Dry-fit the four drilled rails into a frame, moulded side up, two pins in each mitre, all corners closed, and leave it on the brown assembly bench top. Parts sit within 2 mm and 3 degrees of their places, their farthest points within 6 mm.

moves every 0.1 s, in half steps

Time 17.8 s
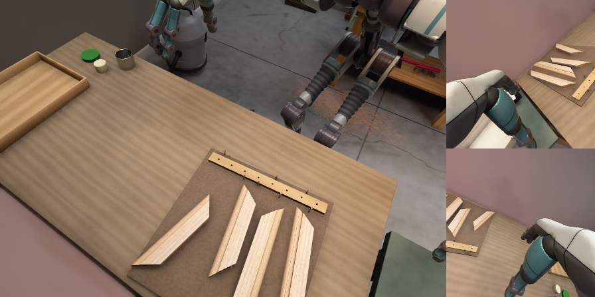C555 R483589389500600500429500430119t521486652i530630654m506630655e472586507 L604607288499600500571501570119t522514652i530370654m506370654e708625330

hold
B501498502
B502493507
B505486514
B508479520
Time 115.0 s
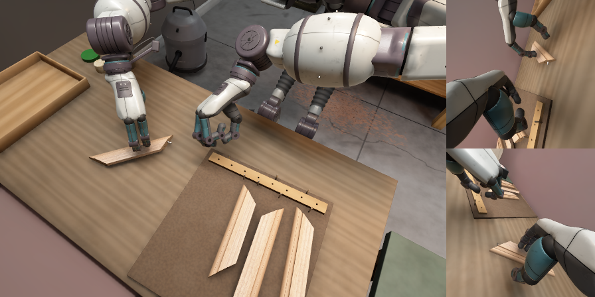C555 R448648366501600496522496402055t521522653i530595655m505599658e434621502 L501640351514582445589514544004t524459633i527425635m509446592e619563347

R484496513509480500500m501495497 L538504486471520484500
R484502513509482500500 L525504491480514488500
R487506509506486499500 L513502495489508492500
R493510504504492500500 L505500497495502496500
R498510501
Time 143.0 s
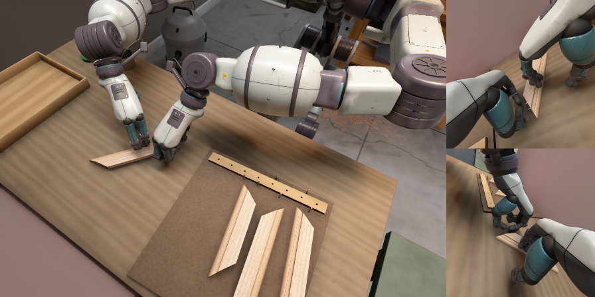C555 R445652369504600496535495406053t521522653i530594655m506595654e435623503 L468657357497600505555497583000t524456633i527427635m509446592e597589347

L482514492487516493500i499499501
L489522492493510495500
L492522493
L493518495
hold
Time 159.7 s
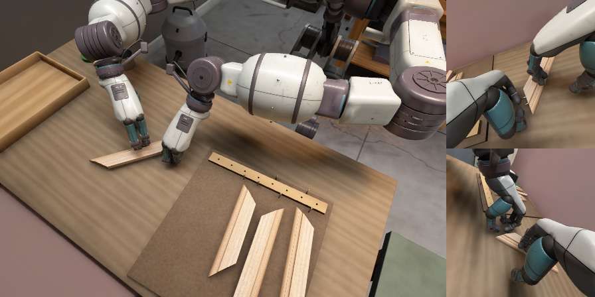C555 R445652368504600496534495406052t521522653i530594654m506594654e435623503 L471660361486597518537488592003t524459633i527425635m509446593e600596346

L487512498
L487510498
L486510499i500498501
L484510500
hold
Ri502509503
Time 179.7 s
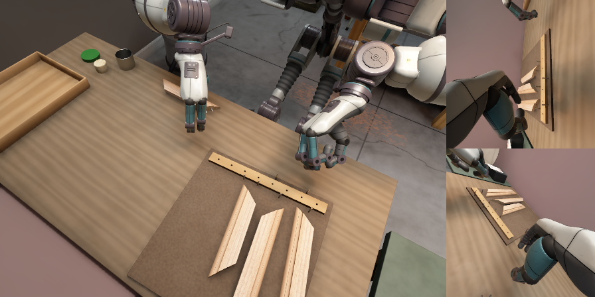C555 R488640372500600497505497400052t522521653i530594655m506594655e435620500 L562632329514570430595512530004t524460633i527425635m509446593e691575352

R528502389497444499500
R528500389497446499500
R526504390499446498500
R526502390500446500500
R526502390498446501500
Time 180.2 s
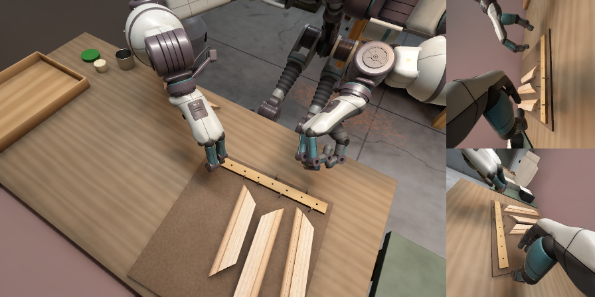C555 R495640343502600498553497415052t522521653i530594655m506594655e443622469 L562632329514570430595512530004t524460633i527425635m509446593e690575352

R529500391498444501500
R529500391498446501500
R527500392498446501500e583476368
R526500397498450501500e590464373
R520500412498458501500
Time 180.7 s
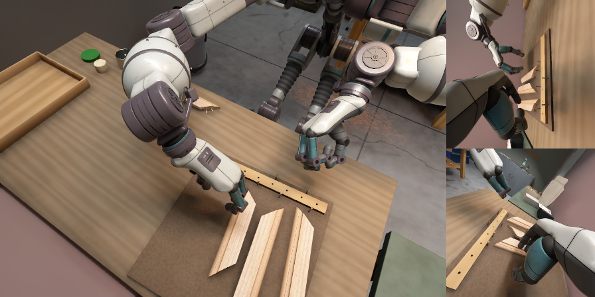C555 R503640315504600499586496450052t522521653i530594655m506594655e464618435 L562632329514570430595512530004t524460633i527425635m509446593e690575352

R517500431498466501500
R509498454499476503500
R505498472499486503500
R500500488
hold
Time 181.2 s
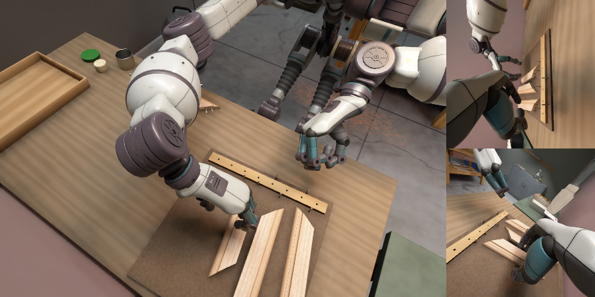C555 R506640306504600499593496464052t522522653i530594655m506594655e479612420 L562632329513570430595512530004t524460633i527425635m509446593e691575352

hold
hold
hold
hold
hold
R497510499
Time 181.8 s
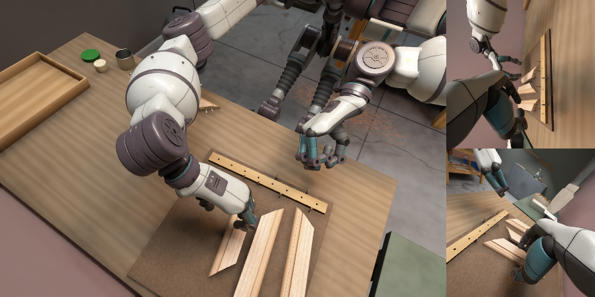C555 R505640306503600499593496464052t522522653i530594655m506594655e479612420 L562632329513570430595512530004t524460633i527425635m509446593e691575352

R497522499
R499532498500498500500
R499532498
R500522500
R500512500
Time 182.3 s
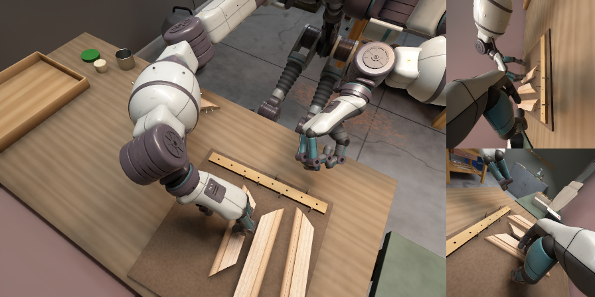C555 R505647306503600499594496465052t522522653i530594655m506594655e479615420 L562632329513570430595512530004t524460633i527425635m509446593e691575352

R500504500
R500502500
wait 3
R500504500
R500506500
hold
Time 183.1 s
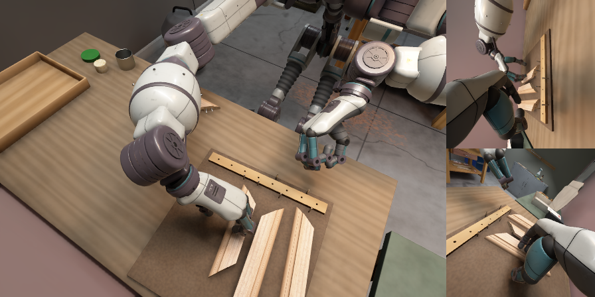C555 R505648306503600498594496465052t522522653i530594655m506594655e479616420 L562632329513570430595512530004t524460633i527425635m509446593e691575352

hold
hold
hold
Ri500500499
hold
hold
hold
R500504500i500500501
R500506500
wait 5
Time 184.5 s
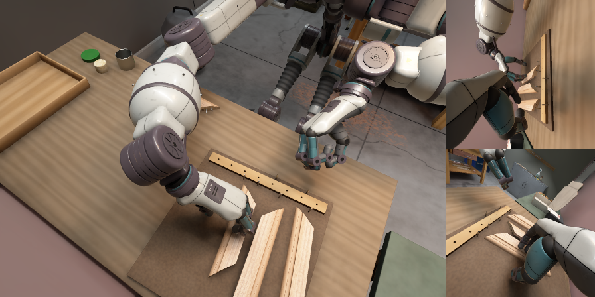C555 R505648306504600498593496465052t522521653i530594655m506594655e479616420 L562632329513570430595512530004t524460633i527425635m509446593e691575352

R494506501
R488506502
R479506503
R472506504i500498499
R472506504i500497499
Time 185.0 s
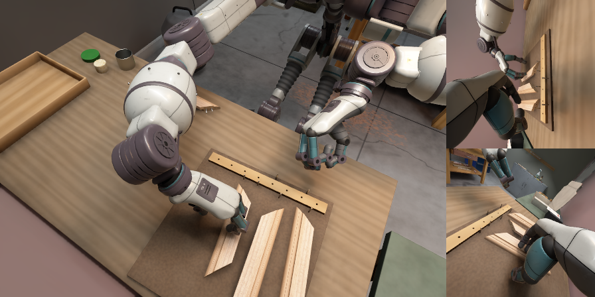C555 R501648306504600498593496465053t522521653i530596655m506594654e478616421 L562632329513570430595512530004t524460633i527425635m509446593e691575352

R475506505
R481506503i500498500e495494503
R485506501i500499500e496492502
R491506500
hold
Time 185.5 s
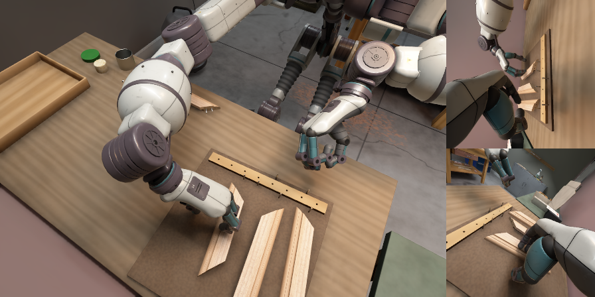C555 R497648307504600498594496465052t522521653i530594654m506595654e477615421 L562632329513570430595512530004t524460633i527425635m509446593e691575352

Rm501499500
Ri499500500
Ri499500501
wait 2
R499506498m499500500
R499504498
R499502498
R501498497t500499500i501502500m500502500
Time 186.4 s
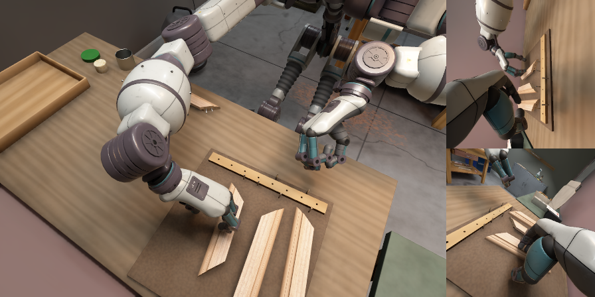C555 R497648307504600499594496465052t522521653i529594655m506594654e477615421 L562632329513570430595512530004t524460633i527425635m509446593e691575352

R504488498t500495500i501506499m500505500
R511478499t500494500i501507499m500506500
R530480500501498502500i500504500
R546490500501496502500t500498500
R543498499500496500500
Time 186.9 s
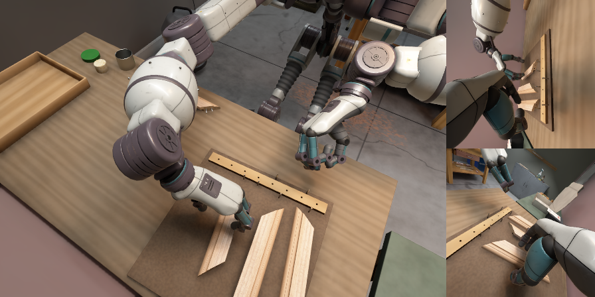C555 R504645307503600499594497467064t521516653i530600655m505600654e478614420 L562632329513570430595512530004t524460633i527425635m509446593e691575352

R528500501502496499500
R513500502
R504500500
hold
hold
hold
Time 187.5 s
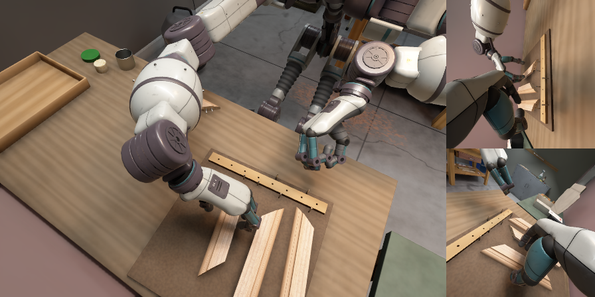C555 R506645307503600500595497468064t521516653i530600655m505600654e479614420 L562632329513570430595512530004t524460633i527425635m509446593e691575352

R500512500
R503524501
R503532501497500499500
R502532499e492514507
R500524500
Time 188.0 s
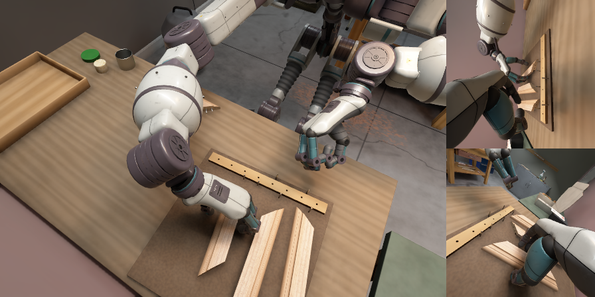C555 R507651307503600499595496468064t521516653i530600655m505600654e479618421 L562632329513570430595512530004t524460633i527425635m509446593e691575352

R500514500
hold
hold
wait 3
R500502500
R500504500
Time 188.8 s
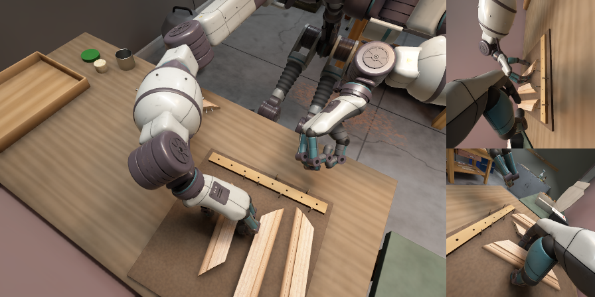C555 R507653307503600499595496468064t521516653i530600655m505600654e478618421 L562632329513570430595512530004t524460633i527425635m509446593e691575352

hold
hold
hold
hold
hold
R500502500
R500504500
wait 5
R500502500500502500500t500504500i500497500m500497500
R502502499500504500500t500506500i500495500m500495500
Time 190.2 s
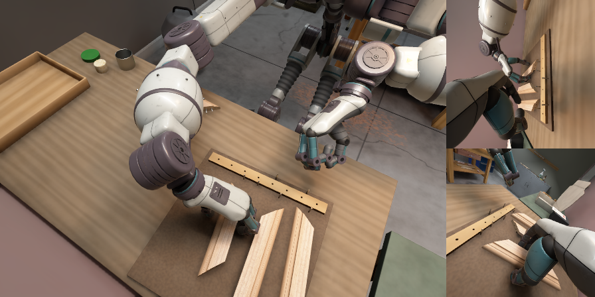C555 R507653307503600499594497467063t521516653i530600655m505600654e478619421 L562632329513570430595512530004t524460633i527425635m509446593e691575352

Ri500495500
Rt500505500i500494500m500495500
Rt500504500i500494500m500495500
Rt500504500i500494500m500495500
Rt500504500i500494500m500495500
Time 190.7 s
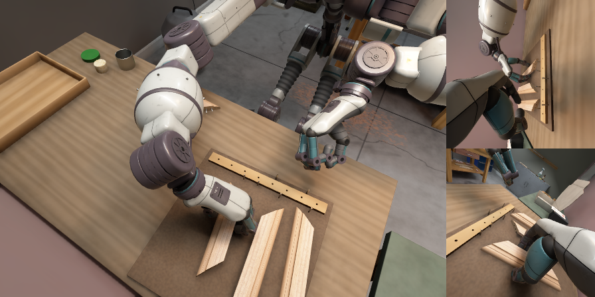C555 R507653307503600499594497466049t521521653i530591655m506592654e478619421 L562632329513570430595512530004t524460633i527425635m509446593e691575352

Rt500505500i500494500m500495500
Rt500505500i500494500m500495500
Rt500501500i500497500m500495500
Rt500503499i500497499m500499500
Rt501509498i500495498m500499499
Rt501514498i500492498m500498499
Rt501515498i500492498
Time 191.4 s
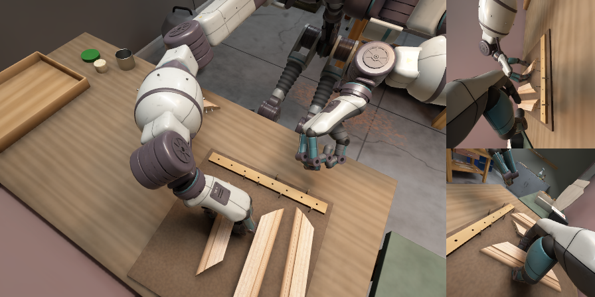C555 R507653307503600499594497466042t521524653i530585655m506587654e478619421 L562632329513570430595512530004t524460633i527425635m509446593e691575352

Rt501515498i500491498m500496499
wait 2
R493502504499502498500
R485502510499506498500
R474502519500508500500
R462504526500510500500
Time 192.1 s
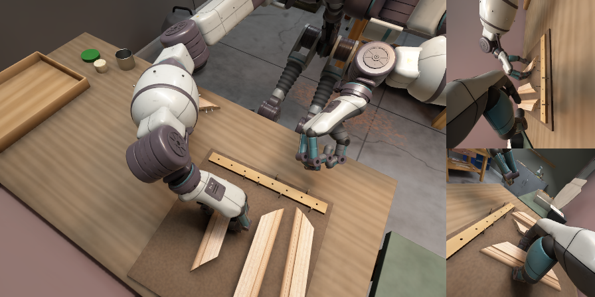C555 R504653310502600498593497462041t521524653i530585655m505587654e475620424 L562632329513570430595512530004t524460633i527425635m509446593e691575352

R449504532499514498500
R442504539499516498500
R432504546502518499500e445510562
R427504549502520499500e444506568
R424504553499522498500
